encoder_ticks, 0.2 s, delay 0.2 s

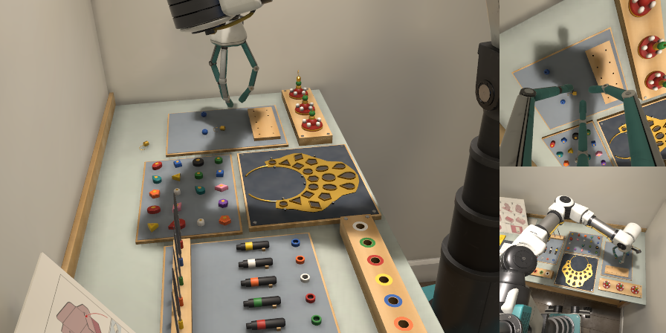R joints -42 73 -123 110 106 83 -62, -430 -448 83, 1 1 -100, 88 47 1, 33, tips 0 -29 199, 18 10 199, -17 10 199. Torso joints 434. Base. Camera 787 -716 658, -83 21 -53, 27 96 -4
1565,2875,649,3297,3255,2991,1342,33,0,-29,199,18,10,199,-17,10,199,434,0,0,2048

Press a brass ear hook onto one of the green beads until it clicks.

1590,2880,658,3238,3263,2943,1071,33,0,-29,199,18,10,199,-17,10,199,434,0,0,2048
